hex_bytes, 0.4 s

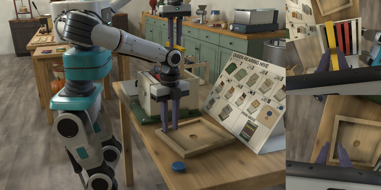R 80 455 868, 0 100 0, 90 0 44, 30. L 133 215 1194, 0 100 1, -96 0 -27, 22. Base. Camera 529, -1 35 94, 100 4 0

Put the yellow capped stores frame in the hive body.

800800800800800800C3A7FC80B9B9800800800FFE800800800
